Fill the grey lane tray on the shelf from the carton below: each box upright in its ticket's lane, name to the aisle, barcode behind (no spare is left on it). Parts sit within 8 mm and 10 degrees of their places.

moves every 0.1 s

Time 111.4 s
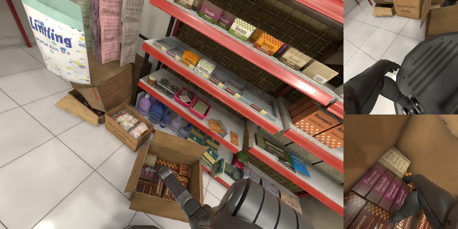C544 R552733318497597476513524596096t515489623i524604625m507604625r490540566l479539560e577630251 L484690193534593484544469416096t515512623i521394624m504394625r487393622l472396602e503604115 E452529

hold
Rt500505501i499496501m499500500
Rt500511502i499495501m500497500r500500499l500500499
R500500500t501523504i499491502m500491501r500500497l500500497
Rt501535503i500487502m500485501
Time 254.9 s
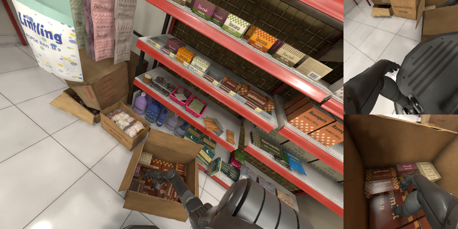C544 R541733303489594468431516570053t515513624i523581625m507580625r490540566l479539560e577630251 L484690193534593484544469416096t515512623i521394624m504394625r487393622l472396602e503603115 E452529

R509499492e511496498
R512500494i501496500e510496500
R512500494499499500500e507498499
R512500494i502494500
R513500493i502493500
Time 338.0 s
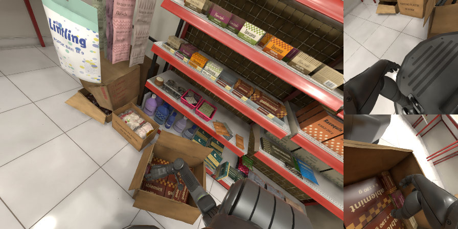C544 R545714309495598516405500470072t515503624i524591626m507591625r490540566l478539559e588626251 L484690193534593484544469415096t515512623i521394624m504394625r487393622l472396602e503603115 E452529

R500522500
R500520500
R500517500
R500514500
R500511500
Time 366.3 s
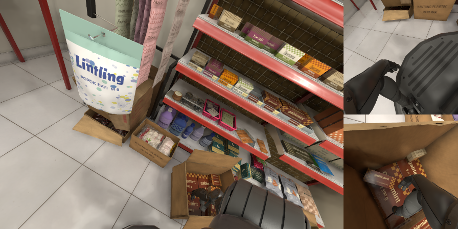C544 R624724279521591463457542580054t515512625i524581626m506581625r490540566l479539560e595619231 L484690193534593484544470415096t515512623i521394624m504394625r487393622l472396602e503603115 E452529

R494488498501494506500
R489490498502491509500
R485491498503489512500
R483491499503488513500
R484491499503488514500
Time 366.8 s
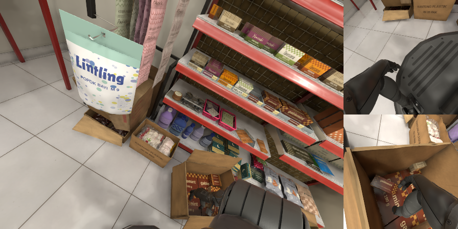C544 R617719279511595469439531573055t515512625i524581626m506581625r490540566l479539560e597617230 L484690193534593484544470415096t515512623i521394624m504394625r487393622l472396602e503603115 E452529

R484493499503488513500
R486495500503490511500
R490498500502493508500
R495501500501495506500
hold
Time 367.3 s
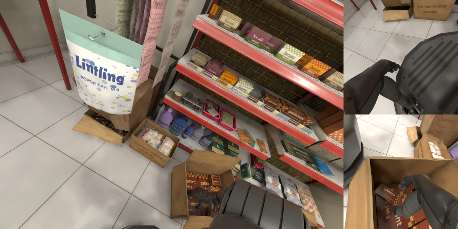C544 R611718279499597474424516563055t515512625i524581626m506581625r490540566l479539560e598617233 L484690193534593484544470415096t515512623i521394624m504394625r487393622l472396602e503603115 E452529

hold
hold
R499502499500501500500
R497505498500502500500
R495510496500505501500
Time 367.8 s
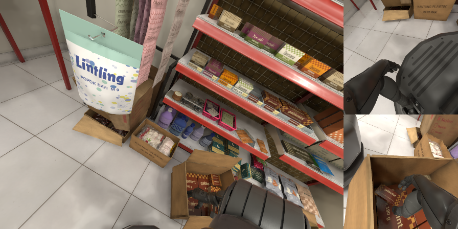C544 R610720278497597474424515564055t515512625i524581626m506581625r490540566l479539560e598618234 L484690193534593484544470415096t515512623i521394624m504394625r487393622l472396602e503603115 E452529

R493514494500507502500
R493516494500507502500
R494516495501506502500
R496517497
R499518499500501500500
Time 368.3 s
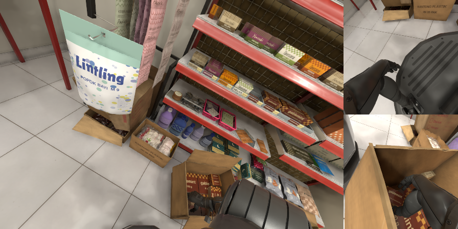C544 R607729276491597476430511571055t515512625i524581626m506581625r490540566l479539560e594622240 L484690193534593484544470415096t515512623i521394624m504394625r487393622l472396602e503603115 E452529

R500514500
R500510500
R500506499
R500503501
R500501500
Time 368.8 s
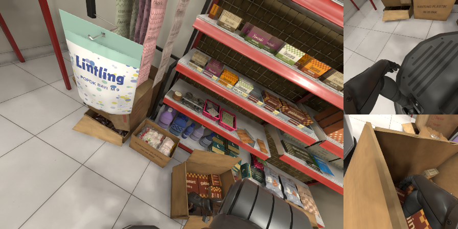C544 R607733276491597475430512571055t515512625i524581626m506581625r490540566l479539560e593623249 L484690193534593484544470415096t515512623i521394624m504394625r487393622l472396602e503603115 E452529

hold
hold
Rt500503500i500498500m500498500
R500499500t501507500i499497500m500497500l500500499
Rt500502500i500498500m500498500l501500500
Rt500507499i499496499m500496499l500500499
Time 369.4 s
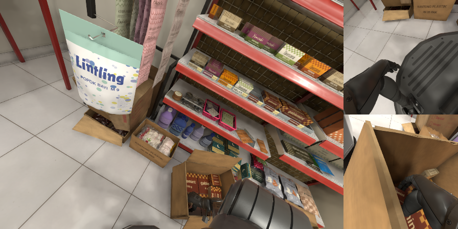C544 R607733276491597475430512571048t515516625i524579626m506579625r490540566l479539559e593623250 L484690193534593484544469415096t515512623i521394624m504394625r487393622l472396602e503603115 E452529

Rt500502500i500497500m500498500l501500500
Rt500504500
Rt501511498i500494499m500495499r500500498l500500499
Rt502524494i499487497m500488497r500500497l500500497
Rt503534488i498482496m499483495
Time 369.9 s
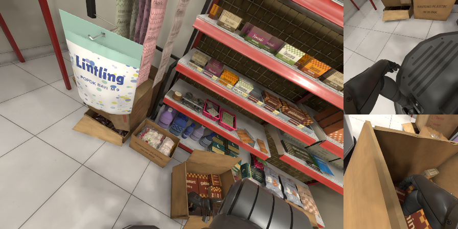C544 R607733276491597475430512571037t515522624i524574625m507575624r490540564l479539557e593623250 L484690193534593484544469415096t515512623i521394624m504394625r487393622l472396602e503603115 E452529

Rt502525493i499487498m499488497r500500497
R500499500t503527492i499485497m499486496r500500497l501501498
Rt504537486i498479495m500480494l501501498
R500500500t504538485i498479494m500480493r500500497l501501498
Rt505541483i498477493m499478492l500500498
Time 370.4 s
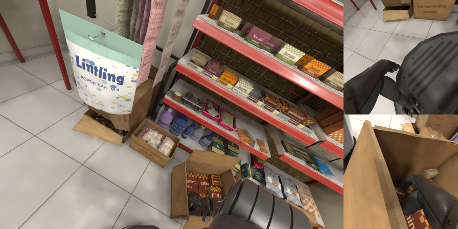C544 R607734276491597475430512571035t515523624i524573625m507574625r490540560l479540554e593623251 L484690193534593484544470415096t515512623i521394624m504394625r487393622l472396602e503603115 E452529

Rr500501497l500500498
R502498501
R504495503i497478494m499479493r500501498l500501498
R505488504
R502482503
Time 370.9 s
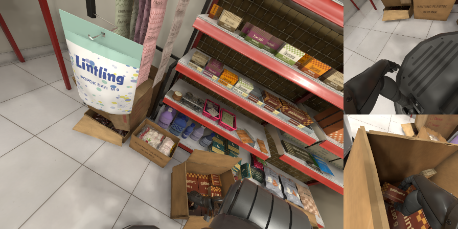C544 R609731277491597475430512571035t515523624i523572625m506573625r490541557l478541552e594622248 L484690193534593484544469415096t515512623i521394624m504394625r487393622l472396602e503603115 E452529

R501482500m500479492r500501499l500501499
R500486500
R500492500
Rr499501499
hold
hold
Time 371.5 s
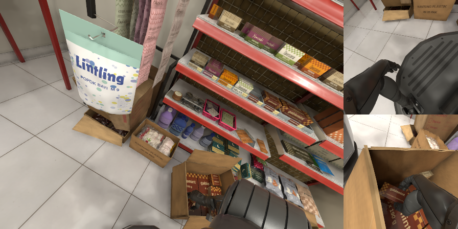C544 R609726277491597475430512571035t515523624i523572625m507573625r490542556l478542551e595621239 L484690193534593484544469415096t515512623i521394624m504394625r487393622l472396602e503603115 E452529

R501493502t504540484i498479494m499480493r500501500
R503485504
R507473508499500499500
R511464514499501499500
R517453522500502498500
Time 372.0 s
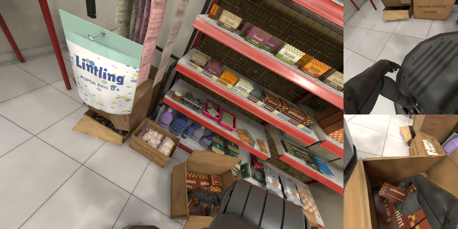C544 R612717280492596475431513571035t515523624i523572625m507573625r490543556l478542551e598617233 L484690193534593484544470415096t515512623i521394624m504394625r487393622l472396602e503603115 E452529

R521446528501503498500
R523443531501504497500
R523442531501505497500
R523442531502506497500
R522441532503507497500
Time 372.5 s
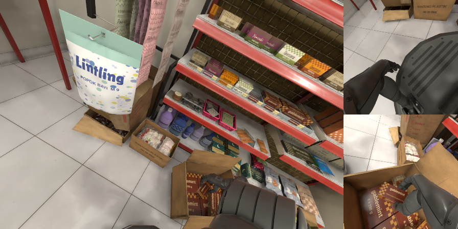C544 R623688296496597477437515576035t515523624i523572625m507573625r490543556l478542551e609607230 L484690193534593484544470415096t515512623i521394624m504394625r487393622l472396602e503603115 E452529

R521443531504508497500
R521442530505509497500
R521440530506511497500
R520440529506512497500e512485503
R519440529507513497500
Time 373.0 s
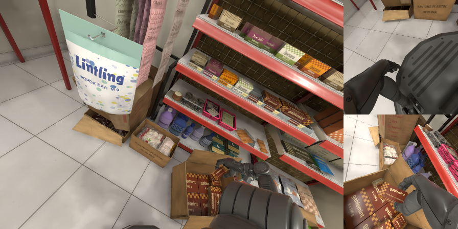C544 R633661311497599485450511586035t515523624i523572625m507573625r490543556l478542551e617597231 L484690193534593484544470415096t515512623i521394624m504394625r487393622l472396602e503603115 E452529

R519440527508513497500
R518438525510514498500
R517437524511515499500
R517437523512516499500
R517436522512516500500
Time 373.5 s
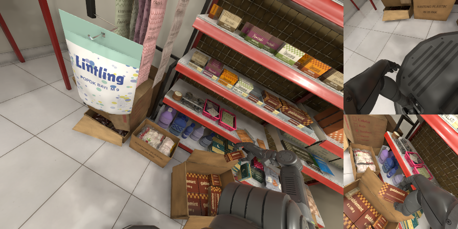C544 R644626326499600505477495597035t515523624i524572625m507573625r490543556l478542551e622590232 L484690193534593484544470415096t515512623i521394624m504394625r487393622l472396602e503603115 E452529

R516437520513515501500
R517437519513515502500
R517436519514515502500
R517437518514515503500
R518437518514514503500
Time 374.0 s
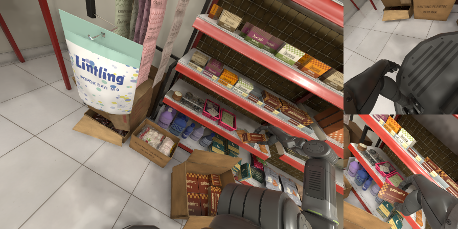C544 R652597336500597526501474597035t515523624i524572625m507573625r490543556l478542551e626584235 L484690193534593484544470415096t515512623i521394624m504394625r487393622l472396602e503603115 E452529

R519437519513513504500
R520438521513512504500
R520440522512511504500
R519449522510509504500
R516459521508506503500
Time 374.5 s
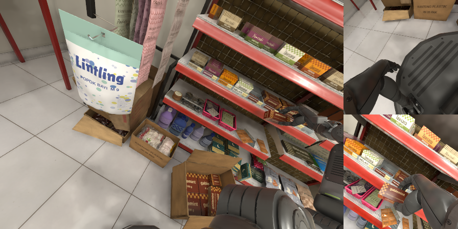C544 R664563348500588548526454585035t515523624i524572625m507573625r490543556l478542551e631574246 L484690193534593484544470415096t515512623i521394624m504394625r487393622l472396602e503603115 E452529

R512473517506504501500
R507484513503503500500t505539484m499480492
hold
hold
R499499500
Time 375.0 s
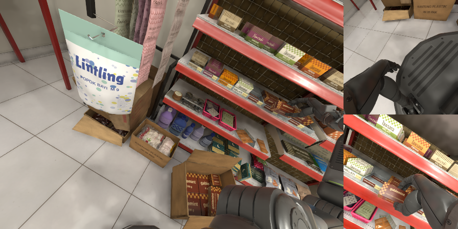C544 R668556354501585552530450581035t516523624i523572625m507573625r490543556l478542551e632570252 L484690193534593484544470415096t515512623i521394624m504394625r487393622l472396602e503603115 E452529

hold
R499499502
R503499508
R506499517
R508499523499500500500
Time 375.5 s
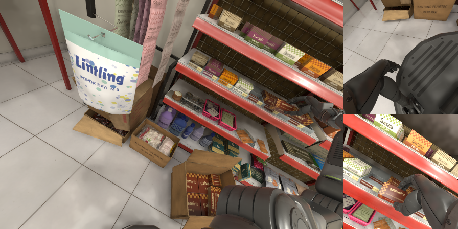C544 R669556358501585552530450581035t516523624i523572625m507573625r490543556l478542551e632569255 L484690193534593484544470415096t515512623i521394624m504394625r487393622l472396602e503603115 E452529

R508500523
R508500523
R508500522
R507499520
R506500516499500500500
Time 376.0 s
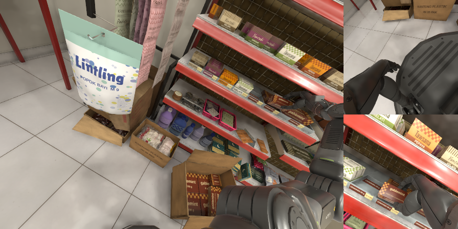C544 R674557370500586551530451582035t516523624i523572625m507573625r490543556l478542551e631564267 L484690193534593484544469415096t515512623i521394624m504394625r487393622l472396602e503603115 E452529

R505503513493501502500
R503506509488501505500
R498504506490501504500
R495502504494501503500
R498503504495501505500
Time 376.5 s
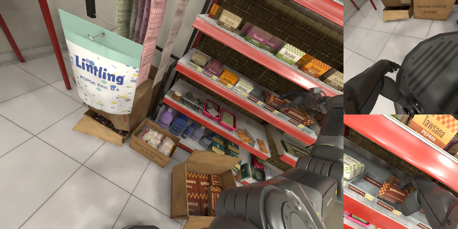C544 R675560374495592538534465588035t516523624i523572625m507573625r490543556l478542551e630556276 L484690193534593484544469415096t515512623i521394624m504394625r487393622l472396602e503603115 E452529

R502507505495501507500
R503508503497501507500t503540484
R502506500500500504500
R501504498501500503500
R501503498501500502500t502531490i499484496m499485495
